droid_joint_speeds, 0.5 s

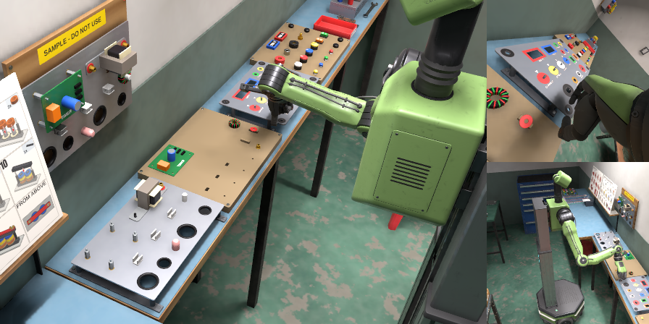R joints 7 39 97 -106 80, 413 -489 31, -10 -3 -99, 5 -100 2, 17, tips 17 24 106, 17 69 107, 6 43 74, -10 40 66. Torso joints 721. Base. Camera 95 891 1011, 22 -74 -63, -93 -35 8

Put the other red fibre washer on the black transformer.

[0.00, 0.00, 0.01, 0.00, 0.00, 0.82, 0.000, 0.000, 0.000, 0.000, 0.000, 0.000, 0.000, 0.000, 0.000, 0.000, 0.000, 0.000, 0.000, 0.000, 0.000, 0.214]
